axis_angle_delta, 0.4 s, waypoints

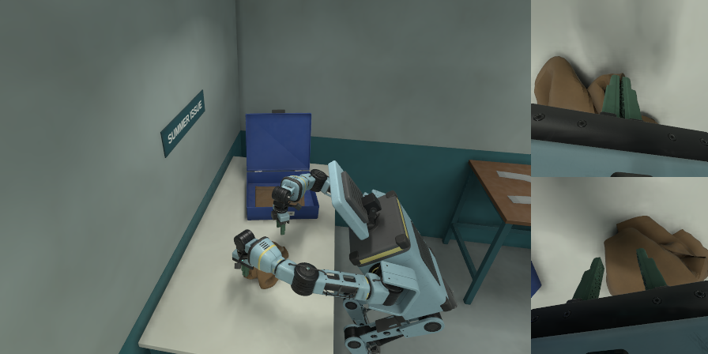R 556 -71 138, -1 0 -100, -46 89 1, 47. L 688 157 48, 1 1 -100, 92 -38 0, 3. Base. Camera 426 1208 1292, 13 -82 -55, -99 -16 1

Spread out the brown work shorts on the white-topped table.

right position: -1.2 4.1 -0.9; rotation: -0.01 0.00 -1.00 13.8; gripper: 4.6
left position: 0.0 0.0 0.0; rotation: 0.02 0.00 -1.00 0.4; gripper: 0.1
base: 0.0 0.0 0.0
